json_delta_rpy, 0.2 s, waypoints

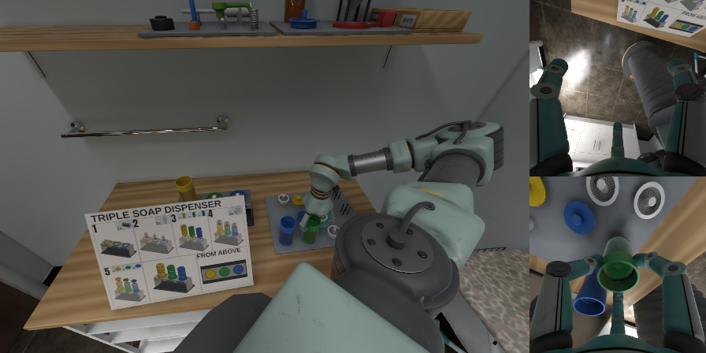R 224 -494 105, 0 0 -100, -78 63 0, 48, tips 0 -31 146, 28 17 146, -28 17 146. L 430 141 483, 0 0 -100, 0 -100 0, 142, tips 0 82 147, 71 -41 147, -71 -41 147. Base. Head -50 41. Camera 79 -66 692, 48 -57 -66, -76 -65 0

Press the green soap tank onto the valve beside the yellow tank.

{"right": {"position": {"x": 0.1, "y": 0.3, "z": 4.9}, "grip": 0.24, "thumb": {"thumb_x": 0.0, "thumb_y": 31.8, "thumb_z": -15.8}, "index": {"index_x": -39.0, "index_y": -23.1, "index_z": -26.0}, "middle": {"middle_x": 39.0, "middle_y": -23.9, "middle_z": -27.0}}, "left": {"position": {"x": 0.2, "y": 0.1, "z": -0.1}, "rotation": {"roll": -0.1, "pitch": 0.0, "yaw": 0.0}}, "base": {"forward": -0.1, "left": -0.1, "turn_left": 0.0}, "head": {"pan": 0.1, "tilt": 0.0}}
